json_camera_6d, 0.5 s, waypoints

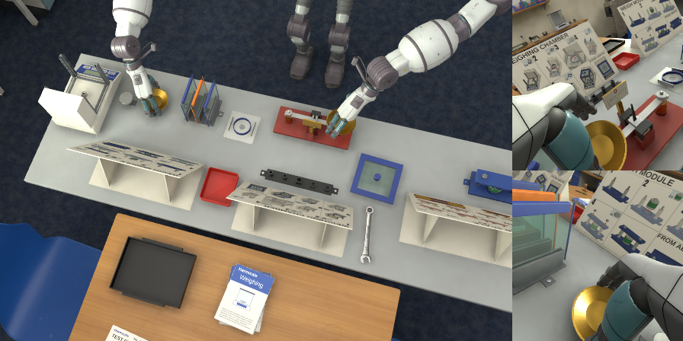R -404 -290 2162, 26 32 91, 7 93 -35, 99, tips 21 0 154, 30 120 156, 5 118 154. L 311 -196 1959, -11 23 97, 57 -78 26, 119, tips 22 14 152, 30 -130 154, 5 -130 154. Base. Camera 1933, -6 -34 -94
{"right": {"position": [-0.404, -0.290, 2.162], "rotation": [0.963, -0.155, -0.221, 0.071, 0.935, -0.348], "gripper": 0.099, "thumb": [0.021, 0.000, 0.154], "index": [0.030, 0.120, 0.156], "middle": [0.005, 0.118, 0.154]}, "left": {"position": [0.311, -0.196, 1.959], "rotation": [-0.812, -0.582, 0.045, 0.573, -0.778, 0.257], "gripper": 0.119, "thumb": [0.022, 0.014, 0.152], "index": [0.030, -0.130, 0.154], "middle": [0.005, -0.130, 0.154]}, "base": [0.000, 0.000, 0.000]}

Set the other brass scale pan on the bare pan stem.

{"right": {"position": [-0.382, -0.334, 2.022], "rotation": [0.963, -0.135, -0.233, 0.048, 0.937, -0.346], "gripper": 0.084, "thumb": [0.021, 0.014, 0.156], "index": [0.029, 0.111, 0.157], "middle": [0.006, 0.112, 0.154]}, "left": {"position": [0.312, -0.196, 1.959], "rotation": [-0.812, -0.583, 0.045, 0.573, -0.778, 0.257], "gripper": 0.119, "thumb": [0.022, 0.014, 0.152], "index": [0.030, -0.130, 0.154], "middle": [0.005, -0.130, 0.154]}, "base": [0.000, 0.000, 0.000]}
